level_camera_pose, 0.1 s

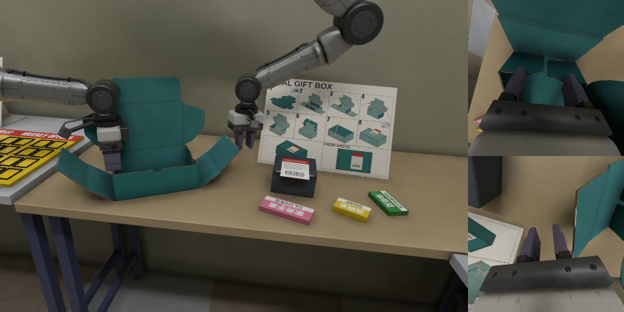R 49 363 880, 0 100 0, -93 0 -36, 25. L -307 371 743, 0 100 0, -36 0 93, 64. Base. Camera 457, 2 42 91, 100 -5 0
R512591470500600500407500464025 L423593436500600500464500593064 B500500500

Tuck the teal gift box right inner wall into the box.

R512595470500600500407500464025 L423595435500600500464500593065
